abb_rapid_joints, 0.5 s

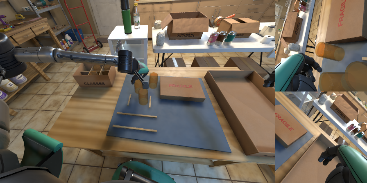R joints 107 85 -89 113 90 -61 8, 502 -326 205, 0 0 -100, 93 37 0, 60, tips 15 9 124, 23 84 125, 7 85 125, -10 40 66, -21 39 60. L joints 111 56 -112 120 46 -60 42, 534 183 105, 20 35 -92, -87 50 0, 40, tips 15 -9 124, 16 -84 125, 6 -44 74, -10 -40 66, -21 -39 59. Torso joints 211. Base. Head 20 40. Camera 150 29 476, 60 26 -75, 34 -94 -6
T_ROB_R: MoveAbsJ [107.2,84.9,-88.9,113.4,89.6,-61.2,7.8], vmax, fine, tool0;
T_ROB_R: g_MoveTo 59.9;
T_ROB_R: Set_thumb [15.0,9.4,124.3];
T_ROB_R: Set_index [23.3,84.0,125.1];
T_ROB_R: Set_middle [6.5,84.5,125.5];
T_ROB_R: Set_ring [-9.8,40.3,66.1];
T_ROB_R: Set_little [-21.4,39.1,59.8];
T_ROB_L: MoveAbsJ [110.6,56.3,-112.0,120.2,45.7,-60.2,42.1], vmax, fine, tool0;
T_ROB_L: g_MoveTo 39.5;
T_ROB_L: Set_thumb [15.1,-9.2,124.3];
T_ROB_L: Set_index [15.6,-83.6,125.5];
T_ROB_L: Set_middle [6.1,-43.8,73.7];
T_ROB_L: Set_ring [-9.6,-39.9,65.6];
T_ROB_L: Set_little [-21.3,-39.1,59.5];
Set_torso [210.7];
Set_base [0.0,0.0,0.0];
Set_head [19.9,40.0];

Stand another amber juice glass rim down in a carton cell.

T_ROB_R: g_MoveTo 60.2;
T_ROB_R: Set_thumb [14.8,9.2,124.3];
T_ROB_R: Set_index [23.4,83.8,125.1];
T_ROB_R: Set_middle [6.6,84.5,125.5];
T_ROB_R: Set_ring [-9.7,40.4,66.6];
T_ROB_R: Set_little [-21.0,39.3,60.3];
T_ROB_L: MoveAbsJ [109.3,56.0,-112.4,119.9,43.9,-59.7,43.0], vmax, fine, tool0;
T_ROB_L: g_MoveTo 33.2;
T_ROB_L: Set_thumb [15.1,-14.2,124.3];
T_ROB_L: Set_index [15.5,-78.6,125.5];
T_ROB_L: Set_middle [6.1,-43.8,73.9];
T_ROB_L: Set_ring [-9.7,-39.9,65.4];
T_ROB_L: Set_little [-21.2,-39.2,59.2];
